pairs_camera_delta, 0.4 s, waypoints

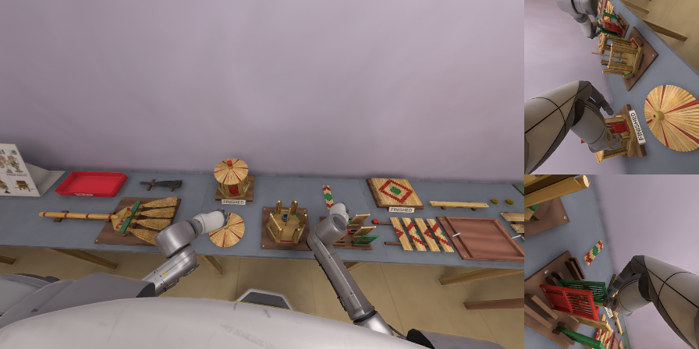R 367 200 764, 71 47 53, 4 -78 63, 0, tips 17 42 134, 17 60 135, 7 48 70, -11 45 61. L -185 174 723, -18 -3 98, -96 21 -17, 25, tips 14 -22 134, 16 -80 135, 7 -47 80, -11 -43 71. Base. Camera 856, 0 -63 -78

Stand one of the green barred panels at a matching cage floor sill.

R: position x=-26 y=-65 z=-39 rotation rx=-0.4 ry=-6.2 rz=-5.5 thumb thumb_x=+1 thumb_y=+13 thumb_z=-4 index index_x=+2 index_y=-13 index_z=-5 middle middle_x=+0 middle_y=+1 middle_z=-2 ring ring_x=+0 ring_y=+0 ring_z=+0 | L: position x=+0 y=+0 z=+0 grip=+1 thumb thumb_x=+0 thumb_y=+0 thumb_z=+0 index index_x=+0 index_y=+0 index_z=+0 middle middle_x=+0 middle_y=+0 middle_z=+0 ring ring_x=+0 ring_y=+0 ring_z=-1 | base forward=+0 left=+0 turn_left=+0.0
